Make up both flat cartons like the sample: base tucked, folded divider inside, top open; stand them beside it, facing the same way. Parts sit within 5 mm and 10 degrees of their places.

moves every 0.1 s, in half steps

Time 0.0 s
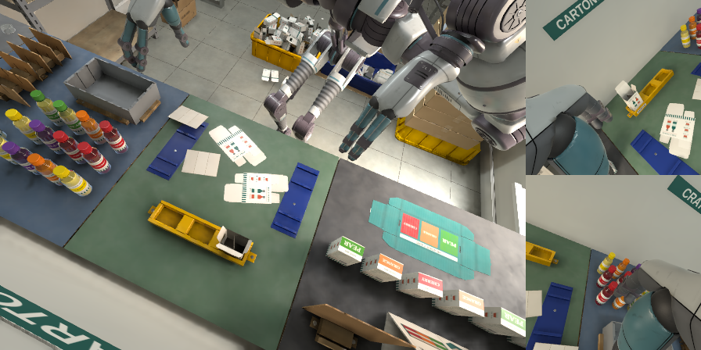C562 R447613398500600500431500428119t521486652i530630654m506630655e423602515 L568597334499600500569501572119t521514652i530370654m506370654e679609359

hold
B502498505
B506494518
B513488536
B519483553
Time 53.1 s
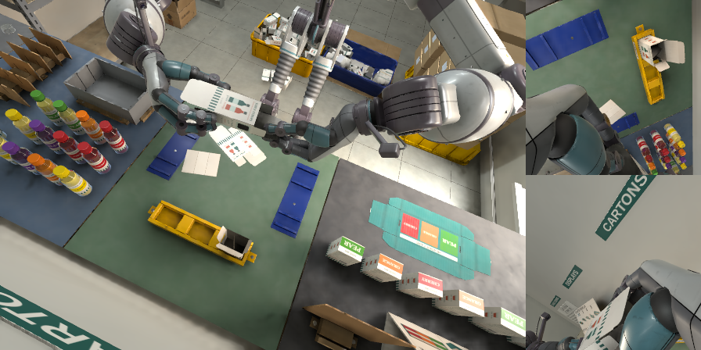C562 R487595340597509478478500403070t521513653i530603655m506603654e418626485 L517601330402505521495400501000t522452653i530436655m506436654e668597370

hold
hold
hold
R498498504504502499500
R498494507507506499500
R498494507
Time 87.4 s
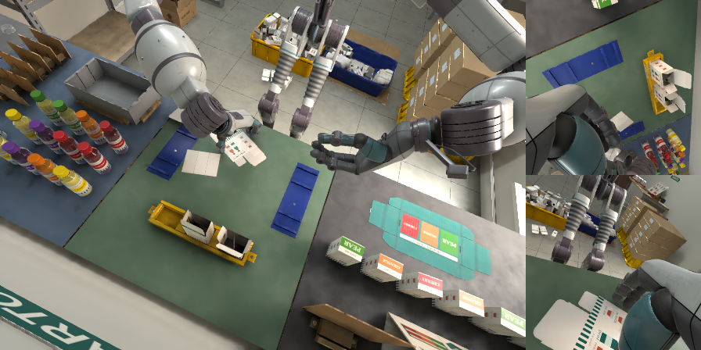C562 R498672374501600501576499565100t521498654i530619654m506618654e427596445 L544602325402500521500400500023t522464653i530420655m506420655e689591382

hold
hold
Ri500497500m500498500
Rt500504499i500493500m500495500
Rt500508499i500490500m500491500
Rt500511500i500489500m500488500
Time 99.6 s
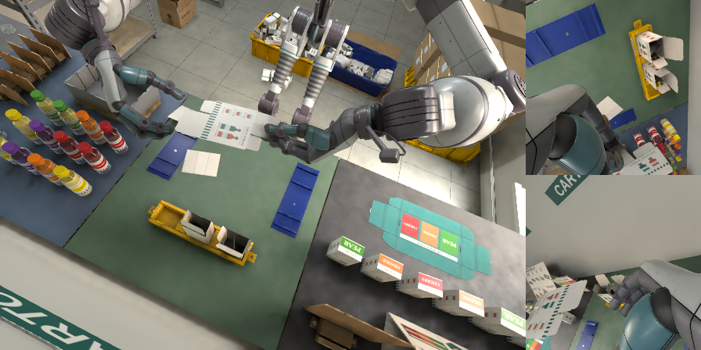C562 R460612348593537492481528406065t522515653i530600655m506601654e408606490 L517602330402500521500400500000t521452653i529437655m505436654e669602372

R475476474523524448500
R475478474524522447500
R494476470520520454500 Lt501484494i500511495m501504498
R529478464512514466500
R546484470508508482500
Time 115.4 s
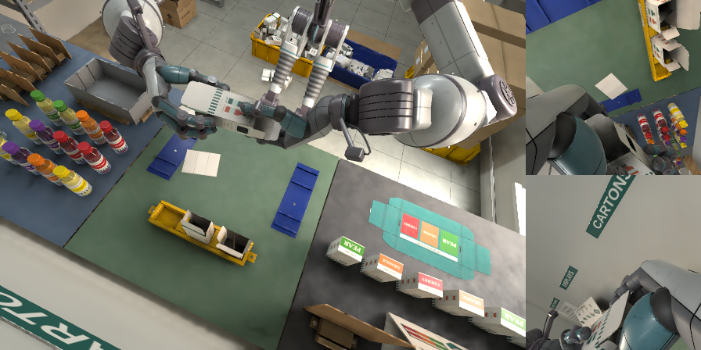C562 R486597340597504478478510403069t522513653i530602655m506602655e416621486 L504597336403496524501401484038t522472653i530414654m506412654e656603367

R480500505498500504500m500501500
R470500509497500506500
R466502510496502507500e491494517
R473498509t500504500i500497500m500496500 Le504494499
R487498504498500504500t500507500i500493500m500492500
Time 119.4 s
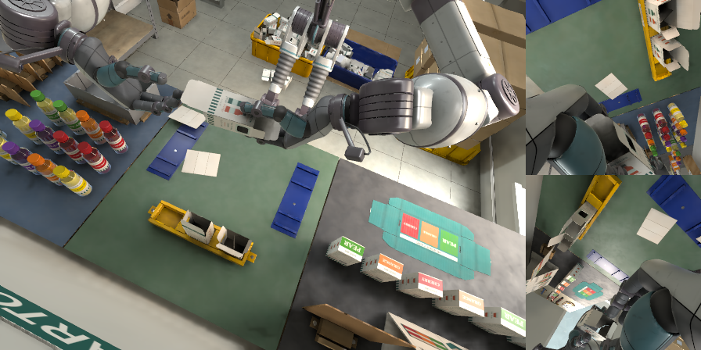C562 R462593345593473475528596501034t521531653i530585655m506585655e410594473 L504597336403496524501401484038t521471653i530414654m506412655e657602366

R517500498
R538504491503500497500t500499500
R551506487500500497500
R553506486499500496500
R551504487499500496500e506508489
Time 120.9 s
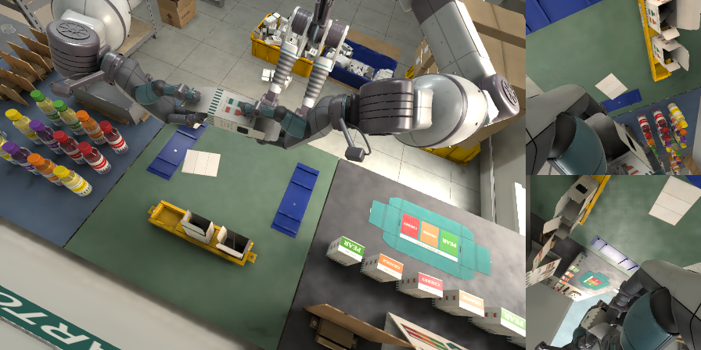C562 R478598341589464473538593501019t522540652i530578653m506581654e413601471 L504597336403496524500401484038t522471653i530414654m506413654e657602366

R499510501500500503500m500498500
R503508500504498516500t500503500i500498500m500498500
R507510502508498526500
R504510502508496531500t500500501i500501500m500499500
R499510501509496533500t500495501i500504500m500502500
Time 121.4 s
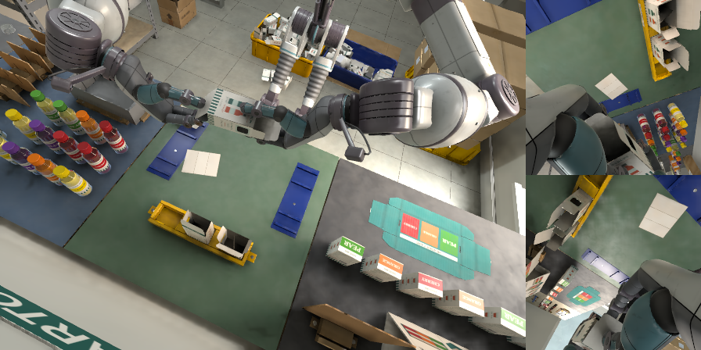C562 R479601342595482474520598506015t522542652i530576653m506579654e412596469 L505597336403496524500401484038t522471653i530414654m506412654e657602366

R496506501509496533500t500492502i500506501m500503501e495448486 Lt500493499
R497504500508498531500t500493501
R499502501508498529500
R500500500508496529500
R500496500508496529500t500499500
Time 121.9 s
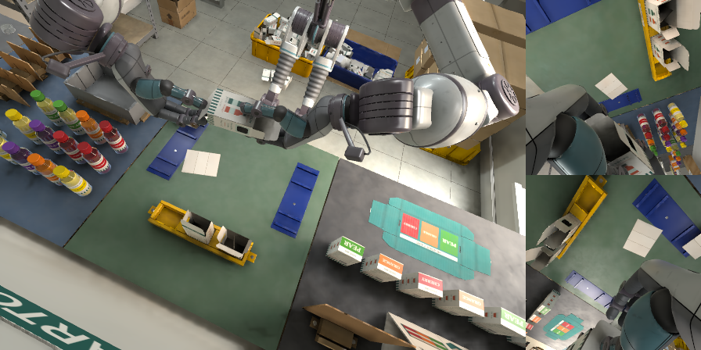C562 R478603342597506476497599512026t522535653i530581654m506582655e412585466 L504597336403496524501401484038t522472653i530414654m506412654e657603366

R501496499508496529500
R501496499506498527500
R501496499506498524500t500502500i500499500m500498500
Rt500504500i500496500m500496500
R503498500501498501500i500498500m500499500
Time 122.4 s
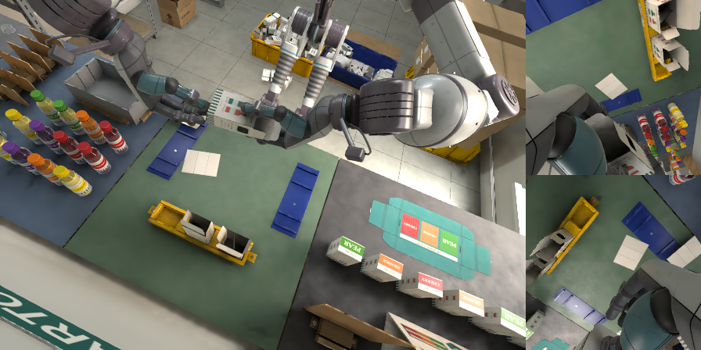C562 R478603342594527479476596517022t522537653i530579654m506579655e413577461 L505597336403496524501401484038t522471653i530414654m506412654e657602366

R503500500500500494500t500507499i500496499m500498499
R501498499499500493500t500509498i500495499m500497499
R501498499i500495499
R501498499499500499500
Rt500503500i500498500m500498500
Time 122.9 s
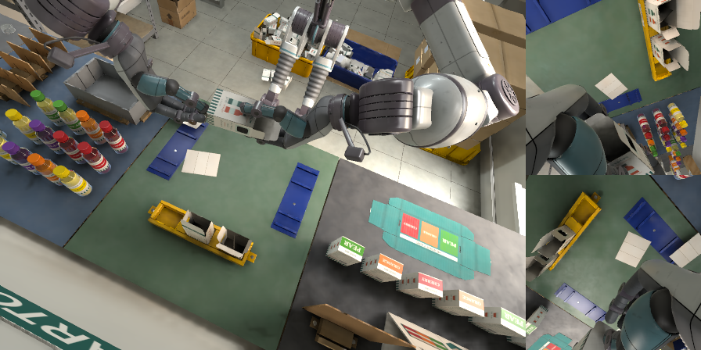C562 R478602342595523479480597516009t522546651i530574653m506576654e413578461 L504597336403496524501401484038t522471653i530414654m506412654e657602366

Rt500493502i500503501m500501501
R501500501499500499500
R503502503499502490500e495506513
R506502503496504481500 Lt499493499
R507504502496506476500
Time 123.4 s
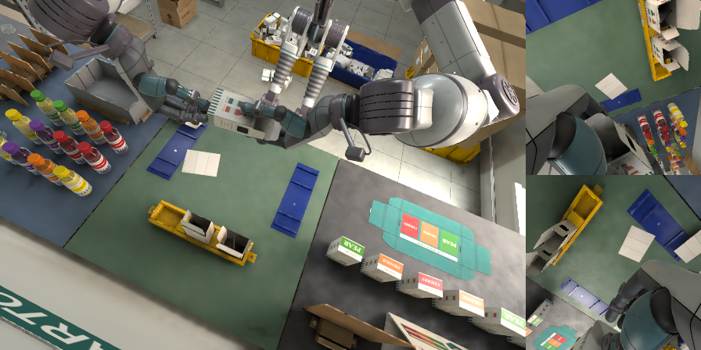C562 R480602342596515477488598515017t522539653i530577654m506577654e412580463 L504597336403496524501401484038t522472653i530414654m506412654e657602366

R508506503495506474500
R507504502495504474500
R506502500494504476500
R504504499492504477500t499499500
R504504499494504479500
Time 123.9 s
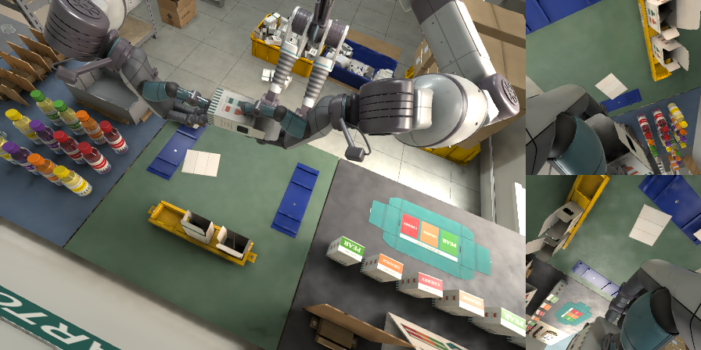C562 R481602342596495473508599511018t522539653i530577654m506577654e412590468 L504597336403496524501401484038t521472653i530414654m506412654e657602366

R501502499494502479500
R501500499494502479500
R499500499495502480500
R496496501496502484500
R491494503498502489500
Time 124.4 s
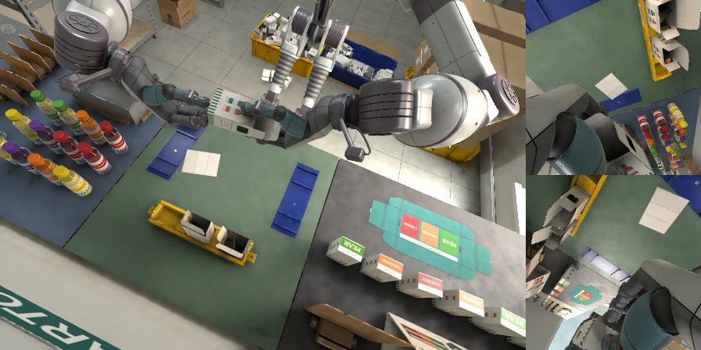C562 R481601342593477472526596505019t521538653i530577654m506578655e412597470 L504597336403496524501401484038t521472653i530414654m506412654e657602366

R491492503
R493492501500500500500
R496490501501498507500
R501492499504498516500m500499499e496466490
R507492496506498521500
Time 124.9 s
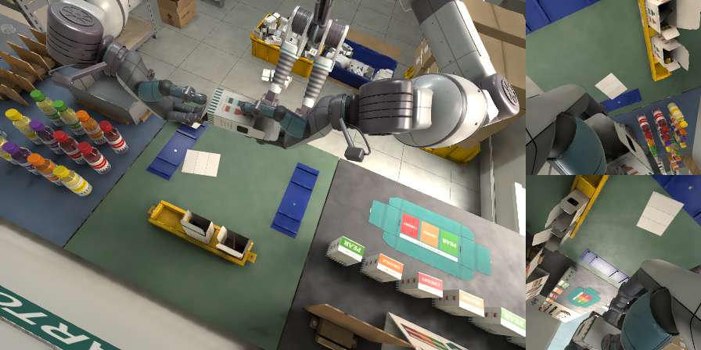C562 R480600342594482472520598507018t521538653i530577654m506577654e412595470 L504597336403496524501401484038t521472653i530414654m506412654e657602366

R510492496506498521500i500501500
R510498499505498517500
R507502499502498511500
R504504499m500501501
R504506499
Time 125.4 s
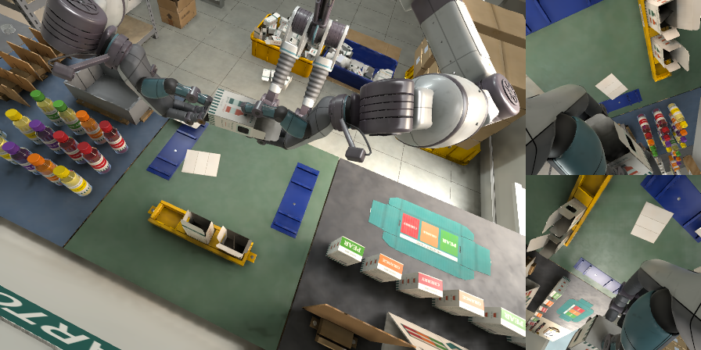C562 R481600342596494473509599510019t521538653i530578654m506576654e412589467 L505597336403496524500401484038t521472653i530414654m506412654e657602367

R504506499t501501500
R501512501503498506500m500501501 Lt502492499m500502500
R496518504504498513500
R496522504
R500520503501500504500
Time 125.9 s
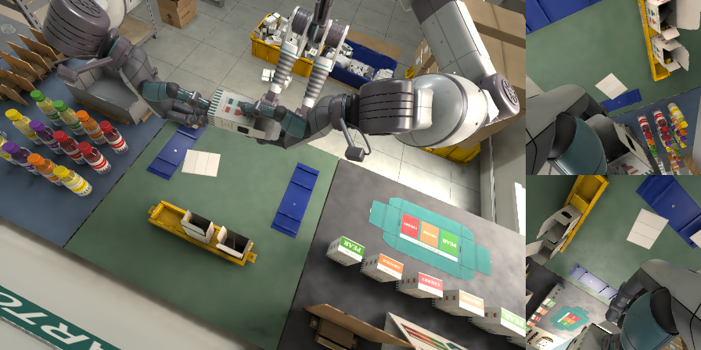C562 R481604342597499474504599512019t522539653i530578654m506578655e412588467 L504597336403496524501401484038t522471653i530414654m506412654e657602366

R501516501
Rt500498500i500502500m500502500
Rt500497500i500503500m500503500
Rt500496500
hold
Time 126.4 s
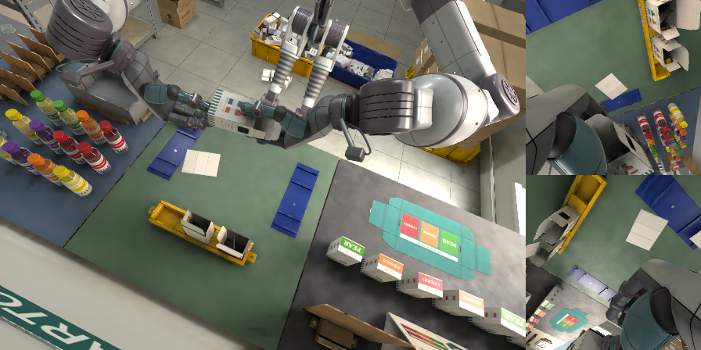C562 R481605343597500474504599512024t522536653i530580654m506580655e412589467 L505597336403496524501401484038t522471653i530414654m506412654e657602367

R499500501
R487500504
R473500506
R459500511t500501500
R456500511e491490517
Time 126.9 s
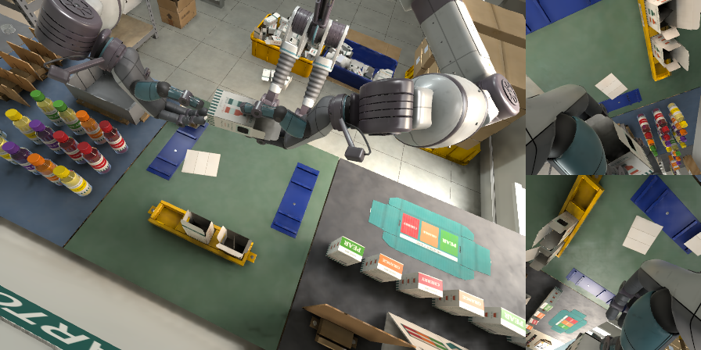C562 R476605344597500474504599512025t521535653i530581654m506580655e411589469 L504597336403496524501401484038t522471653i530414654m506412654e657602367

R470500509e493490513
Re497496503
R500500500
hold
hold
Lt500493499
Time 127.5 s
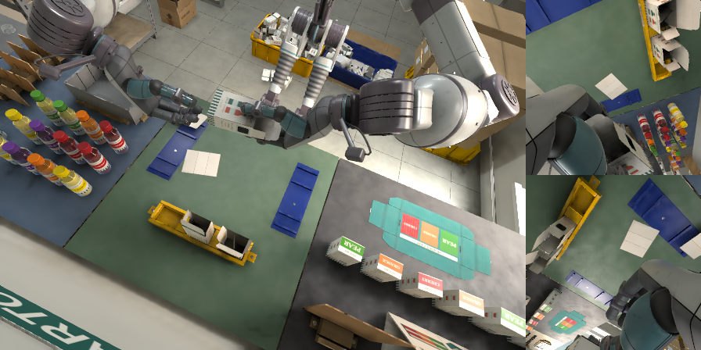C562 R473605345597500474504599512025t522536653i530581654m506580655e410588471 L505597336403496524501401484038t522471653i530414654m506412654e657602366

hold
R497500500
hold
hold
hold
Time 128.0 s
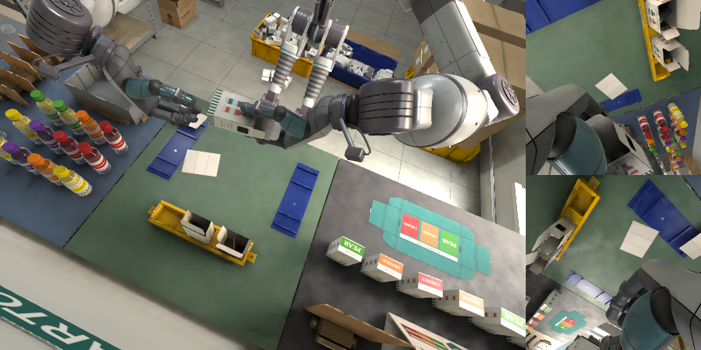C562 R472605345597500474504599512024t522536653i530581654m506580655e410588471 L504597336403496524501401484038t522472653i530414654m506412654e657602366

R469500510497498506500t500496500i500504500m500504500 L483512491483514494500
R440500521491494511500t500493500i500507500m500507500 L467526482466528488500t500494499i500504499
R427500528482484522500t500490500i500510500m500510500 L448534474455538482500t500495499
R441502531474476533500t500489500i500511500m500511500 L440538474450542479500
R457496530468472541500t500488500i500511500m500511500 L440538474447544479500i500503500m500501500
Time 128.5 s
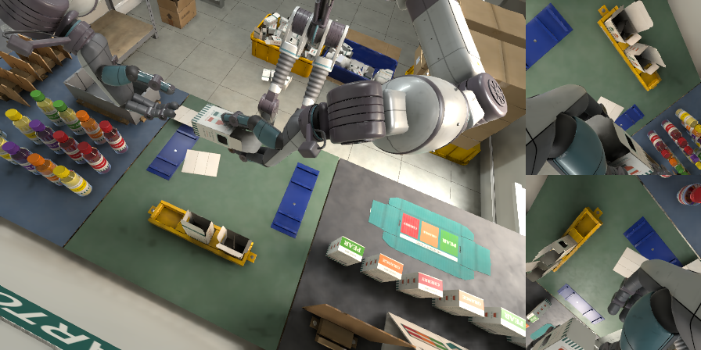C562 R458606351598514485485599496047t521525653i530592654m506592655e408585475 L494606331414520548488403519038t521472653i530414654m506412654e641599361

R467496532468472544500t500488500i500511500m500511500e486468526 L441538476447544479500
R474494530468472544500t500488500i500511500m500511500e486468529 L441538478444542479500
R471496530468472541500t500488500i500511500m500512500e486474535 L440536480444542479500t500495499
R472498529468472541500t500488500i500512500m500512500 L438540481444544479500
R471498530468472541500t500488500i500512500m500512500 L437538480444544479500e411456493
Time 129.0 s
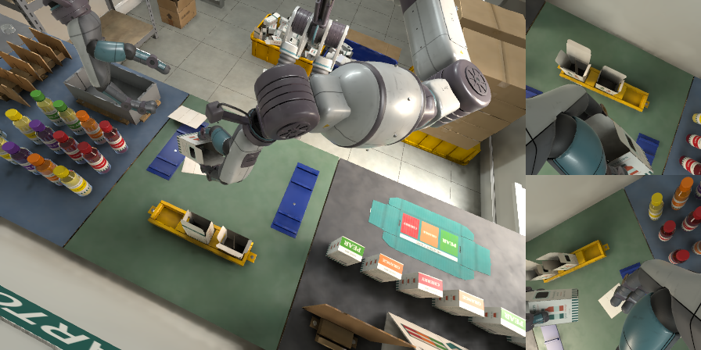C562 R451606359588548500456581461083t521507653i530610655m506610655e404579483 L481617326444559558489425566039t521472653i530413654m506412655e617589356

R474498530468472541500t500489500i500510500m500510500 L438540481444544479500e415458497
R475496532468472541500 L438538481444542479500e419462502
R476496533468472541500 L440542483444542479500e422470505
R476498533468472541500 L438544478444544479500e426474509
R475500532468472541500 L439546470445544480500e426480512
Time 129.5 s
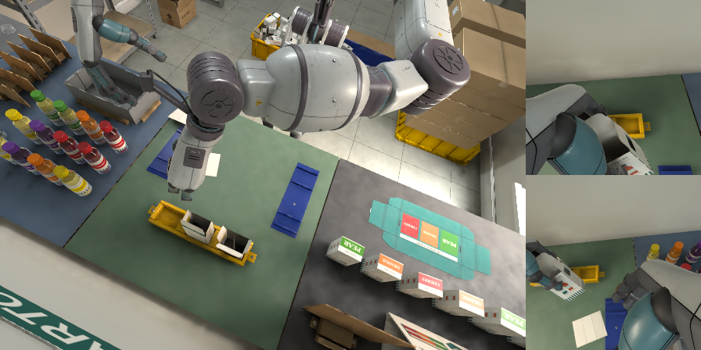C562 R444607367567575502446550432100t521497653i530617655m505618655e401576496 L468628321474588540507461592039t521472653i530413654m506412655e596580356

R476500533466472540500 L438548457445544480500e426486515
R475502535466472540500 L439558444445544480500e426496518
R476502536468474539500 L442564439447542481500e431506521
R479500531472476535500 L459568451462528489500e450518517
R484500526478480529500 L478570471479514495500
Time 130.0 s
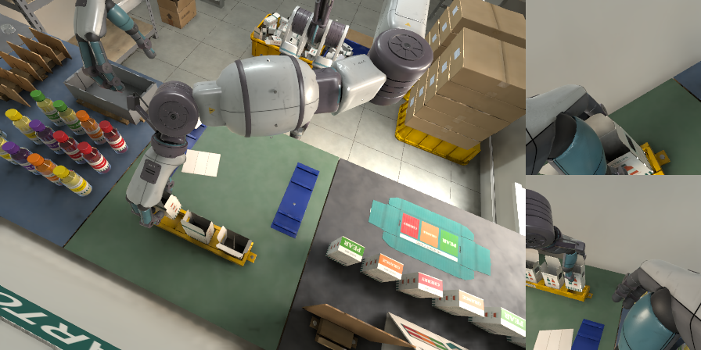C562 R435608375535593489457506410100t521497653i530617655m506618655e399575514 L455645306499600503538497593039t521472653i530413654m506412655e578580360

R491502514487488518500 L493550487
L499520493
L500500497499500501500
L500502500
hold
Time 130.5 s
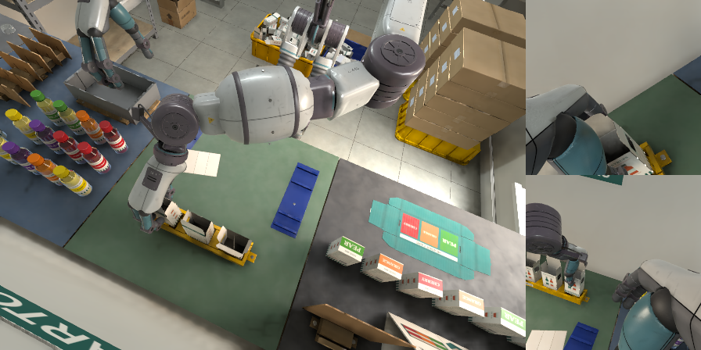C562 R434608376531594486460500409100t521497653i530617655m506618655e399575519 L454650305499600501539500592039t521472653i530413654m506412655e576583361

L501500501496498501500
L501500504491498503500
L500502503494498503500
L500506500
L501516499
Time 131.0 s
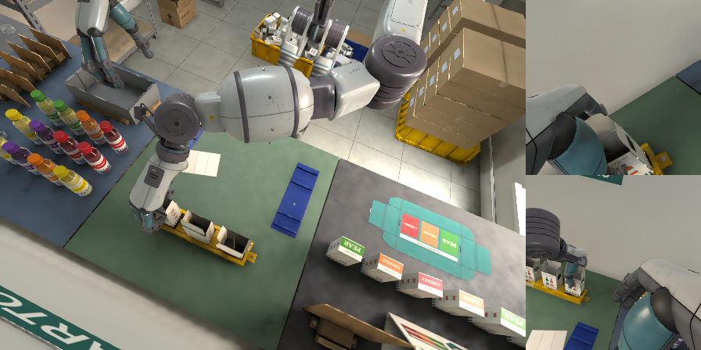C562 R434608376531594486459500409100t521497653i530617655m506618655e399575519 L454650305498600497538504593039t521472653i530413654m506412655e577584361

L500528500
L500532500
L500524500
L500514500
hold
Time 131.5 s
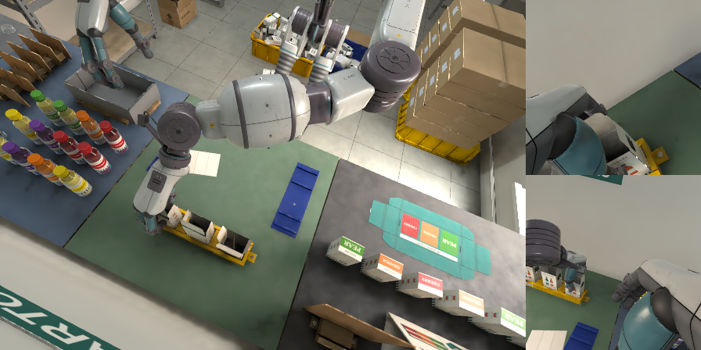C562 R434608376531594486459500409100t521497653i530617655m506618655e399575519 L454656305498600497538503593038t521471653i530413654m506412655e577587362

hold
hold
Rt500501500i500499500m500499500 Lt501497500i500503500
Rt500502500i500498500m500500499 Lt500499500i500501500m500501500
Rt500506501i500496501m500498500 Lt500501500i500499500m500499500
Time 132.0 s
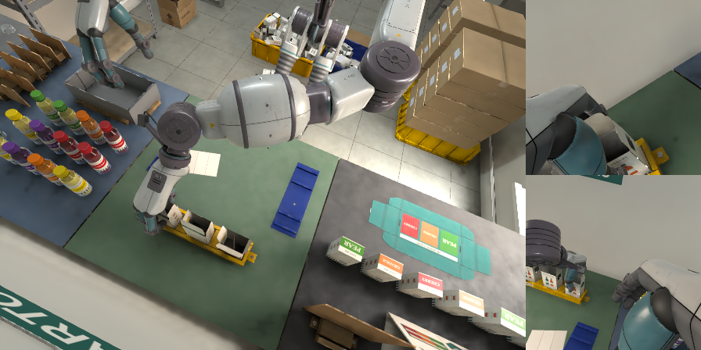C562 R434608376531594486459500409098t521499653i530616655m506617654e399575519 L454656305498600497538503593039t521472653i530413655m506412655e577587362

Rt500499500i500499500m501500500
Rt500501500m500499500 Lt500501500i500499500m500499500
Lt500501500i500499500m500498500
Ri500501500 Lt500503500i500497500m500497500
Lt500507500i500493500m500493500
Rt500499500 Lt500507500i500492500m500493500
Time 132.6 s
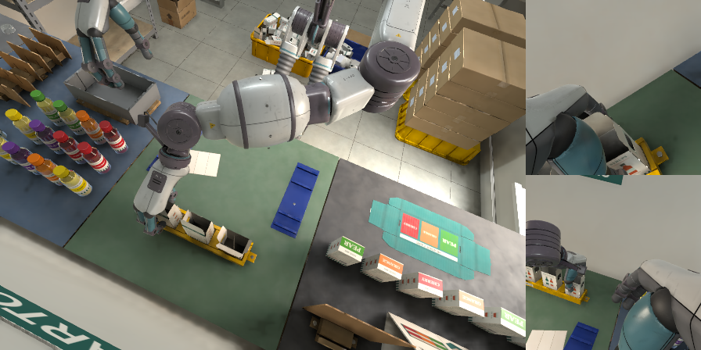C562 R434608376531594486459500409095t521500654i530616655m506616654e399575519 L454656305498600497538503593047t521475653i530409655m506408655e577587362

Lt500506500
hold
hold
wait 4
L500496500
L500478500e500482497
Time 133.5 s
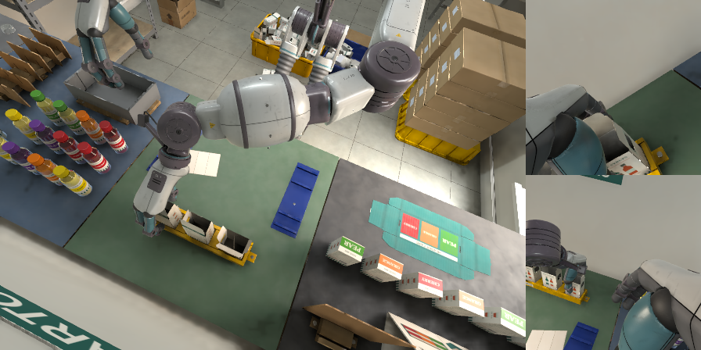C562 R434608376531594486459500409096t521499654i530616655m506616654e399575519 L454655305498600497538503593058t521481653i530403655m506402655e577587362

R504504499499498499500 L500456500e503470494
R520524486497494494500 L500424500e504458493
R539552471498490489500 L503406503e509452492
R557572455496484484500 L507388516e517442489
R567584448493480481500 L517402539e529448487
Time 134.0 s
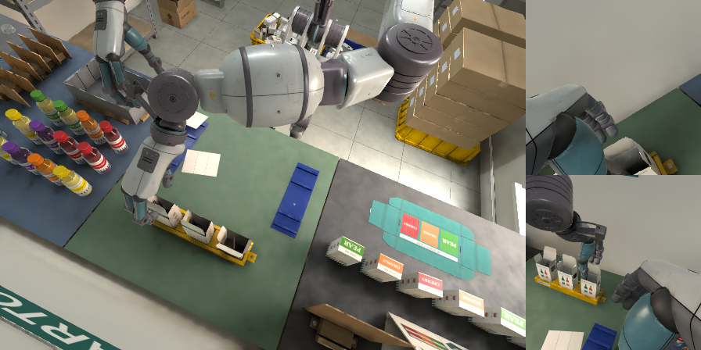C562 R442617371538592487466501406096t521499654i530616655m506616654e399579514 L455636306498600497538504593058t521481653i530403655m506402655e579576360

R574590444492480480500 L533436573e547464483
R572592446492480480500 L552470594503498500500i500499500e564482481
R572588443493480481500 L576474563515492505500t500504500i500496500m500496500e583492480
R571586444493480481500 L596454511529486508500t500508500i500492500m500493500e598492482
R564578448493484481500 L610440476538484511500t500511500i499490500m500490500e604490485
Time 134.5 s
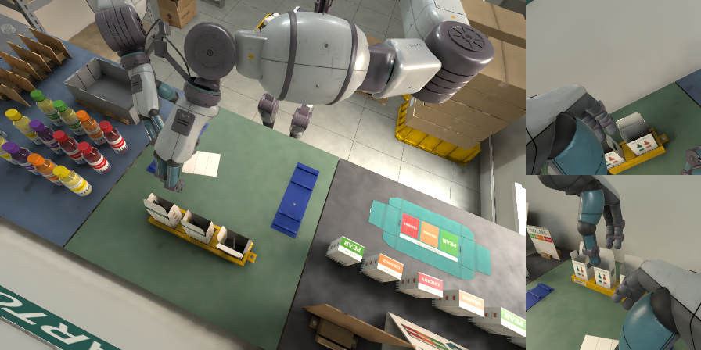C562 R463641356557582492486500401096t521499654i530616655m506616654e403593498 L472621321493599508532495595068t521486653i530398655m506398655e598570355

R554568458495486486500 L613442474541484511500t500512500i499489500m500489500e606494490
R530538477497492491500 L610440476541484511500t501512500i500489500m500489500e602496495
L608440478541482511500t501511500i500489500m500489500e595498499
R499500501 L610442479539482512500e596500503
L611438478539484512500t500504500e595498507
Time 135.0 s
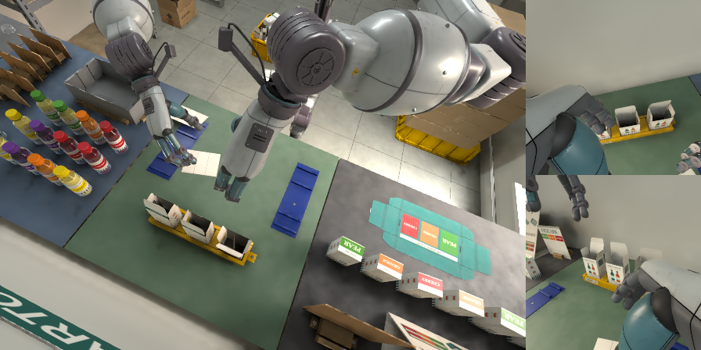C562 R468648352561579493491499400096t521499654i530616655m506616654e406600492 L499605317478590538520466592099t522502653i530382655m506382655e624569354

L611442475539484512500e586500510
L608446475539484512500e579500511
R500500500 L595450479535484511500
L578460484529488508500
L544474491517494503500
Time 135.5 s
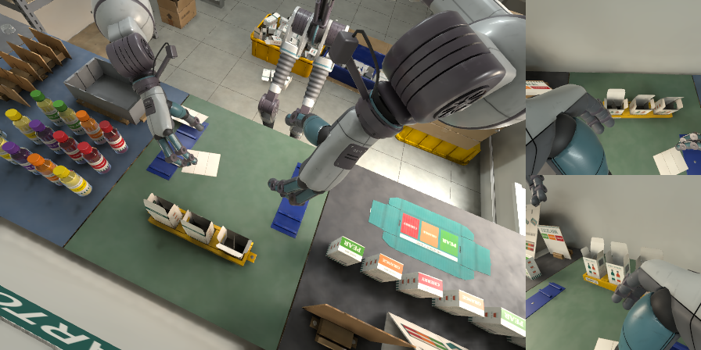C562 R469648352561579493491499400096t521499654i530616655m506616654e406600492 L523592313464573558514443581101t521503653i530382655m506382655e643569357

L516494496507498502500
hold
L499502499
hold
hold
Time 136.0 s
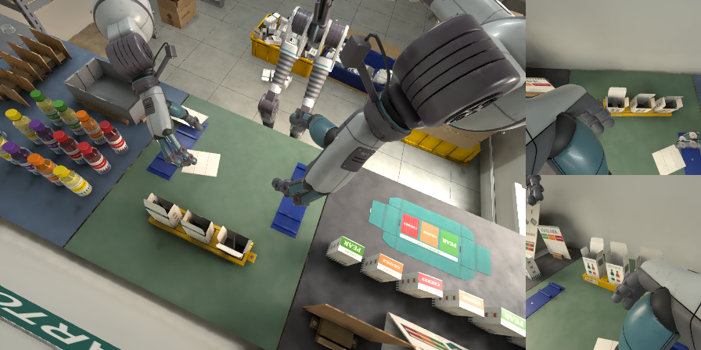C562 R469648352561579493491499400096t521499654i530616655m506616654e406600492 L523592312463572559514442580101t521503653i530382655m506382655e644570357

L503500500
R501498499
hold
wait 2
Lm500501499
Lt500502500i498496500m500516497
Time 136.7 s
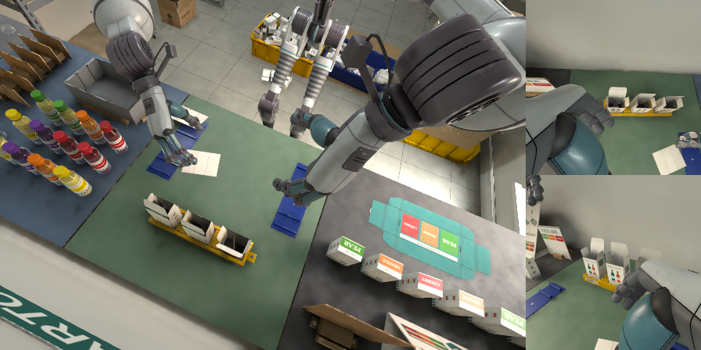C562 R469648352561579493491499400096t521499654i530616655m506616654e406600491 L524592312463572559514442580100t521503653i530382655m506382655e644570358

Lt500506500i495492499m501545480
Lt500510499i493491499m502559452
Lt500509499i494493498m502545445
Lm502520464
hold
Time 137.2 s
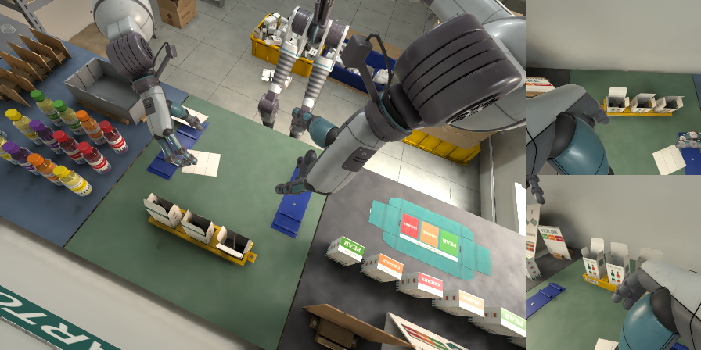C562 R469648352561579493491499400096t521499654i530616655m506616654e406600491 L524592312463572559514442580085t521513652i522371653m508445600e644570358

Lm501501493
hold
Lm500500495
hold
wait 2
Rt500499500i498502500m500493499
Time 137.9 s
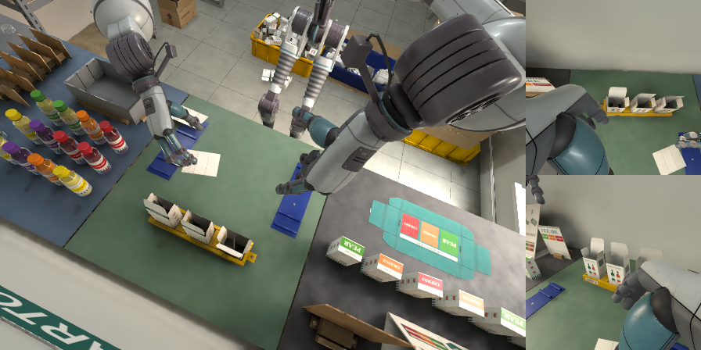C562 R469648352561579493491499400096t521499654i530616655m506616654e406600491 L524592312463572559514442580085t521514652i522371653m509445593e644570358

Rt500495500i496505500m500468490
Rt500491499i493507500m501450469
Rt501490499i494507499m503449452
Rt500492498m503469450
Rt500495499i498506498
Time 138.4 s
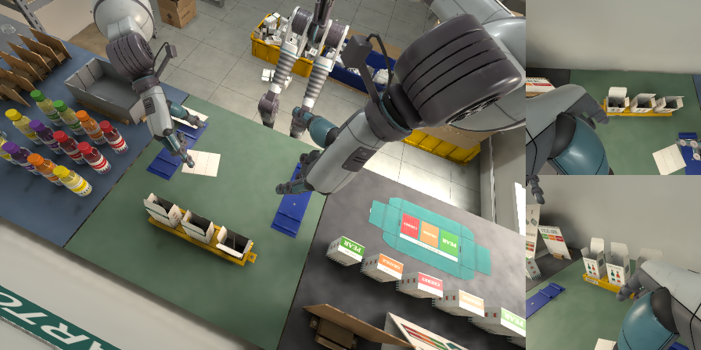C562 R469648352561579493491499400082t522488652i523625654m508556601e406600491 L524592312463572559514442580085t521514652i522371653m509445593e644570358

hold
Rm500499496
hold
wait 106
R500534503t500503501i499490502
R498568504497500500500t500507501i499488502
